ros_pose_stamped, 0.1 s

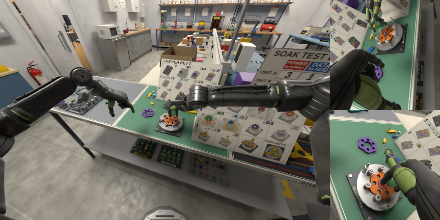R 503 -43 989, -4 11 -99, 94 35 0, 0, tips 55 104 74, 21 73 125, 3 125 123, -17 74 123, -40 122 86. L 513 211 1022, 0 0 -100, -29 96 -1, 57, tips 15 2 125, 15 -95 126, 6 -44 74, -10 -40 66, -21 -39 60. Base. Head 0 41. Camera 108 1 1397, 75 0 -66, 0 -100 0
right_pose: {position: {x: 0.5029, y: -0.0425, z: 0.9890}, orientation: {x: -0.570, y: -0.819, z: -0.033, w: 0.047}}
right_gripper: {position: 0.0000}
right_thumb: {thumb_x: 0.0553, thumb_y: 0.1035, thumb_z: 0.0742}
right_index: {index_x: 0.0213, index_y: 0.0733, index_z: 0.1252}
right_middle: {middle_x: 0.0026, middle_y: 0.1249, middle_z: 0.1227}
right_ring: {ring_x: -0.0171, ring_y: 0.0741, ring_z: 0.1230}
right_little: {little_x: -0.0396, little_y: 0.1223, little_z: 0.0864}
left_pose: {position: {x: 0.5129, y: 0.2108, z: 1.0218}, orientation: {x: -0.147, y: 0.989, z: -0.003, w: 0.002}}
left_gripper: {position: 0.0567}
left_thumb: {thumb_x: 0.0149, thumb_y: 0.0021, thumb_z: 0.1245}
left_index: {index_x: 0.0151, index_y: -0.0955, index_z: 0.1256}
left_middle: {middle_x: 0.0061, middle_y: -0.0436, middle_z: 0.0745}
left_ring: {ring_x: -0.0097, ring_y: -0.0399, ring_z: 0.0659}
left_little: {little_x: -0.0211, little_y: -0.0393, little_z: 0.0596}
base: {forward: 0.0000, left: 0.0000, turn_left: 0.000}
head: {pan: 0.001, tilt: 0.721}

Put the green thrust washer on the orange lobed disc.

right_pose: {position: {x: 0.5031, y: -0.0426, z: 0.9890}, orientation: {x: -0.570, y: -0.819, z: -0.034, w: 0.046}}
right_thumb: {thumb_x: 0.0554, thumb_y: 0.1036, thumb_z: 0.0747}
right_index: {index_x: 0.0213, index_y: 0.0763, index_z: 0.1255}
right_middle: {middle_x: 0.0032, middle_y: 0.1210, middle_z: 0.1243}
right_ring: {ring_x: -0.0171, ring_y: 0.0743, ring_z: 0.1231}
right_little: {little_x: -0.0395, little_y: 0.1231, little_z: 0.0848}
left_pose: {position: {x: 0.5129, y: 0.2108, z: 1.0215}, orientation: {x: -0.147, y: 0.989, z: -0.003, w: 0.001}}
left_gripper: {position: 0.0563}
left_thumb: {thumb_x: 0.0150, thumb_y: 0.0021, thumb_z: 0.1245}
left_index: {index_x: 0.0149, index_y: -0.0958, index_z: 0.1259}
left_middle: {middle_x: 0.0061, middle_y: -0.0437, middle_z: 0.0746}
left_ring: {ring_x: -0.0097, ring_y: -0.0403, ring_z: 0.0654}
left_little: {little_x: -0.0206, little_y: -0.0394, little_z: 0.0588}
base: {forward: 0.0000, left: -0.0001, turn_left: 0.000}
head: {pan: 0.003, tilt: 0.720}
